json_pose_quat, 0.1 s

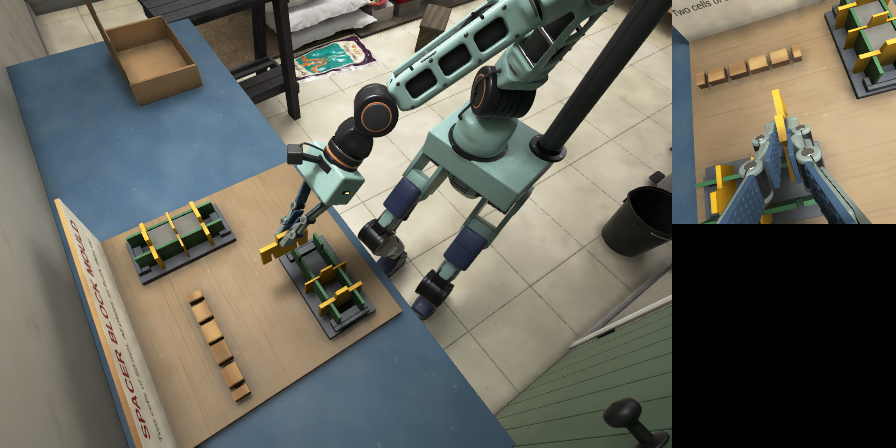R 584 -76 177, 58 -12 -81, -19 -98 0, 8. Camera 799 233 798, -40 -36 -84, -72 69 5
{"arm": {"position": [0.584, -0.076, 0.177], "rotation": [0.032, 0.947, -0.090, 0.308], "gripper": 0.008}}

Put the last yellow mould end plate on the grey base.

{"arm": {"position": [0.547, -0.060, 0.171], "rotation": [0.027, 0.948, -0.092, 0.304], "gripper": 0.000}}
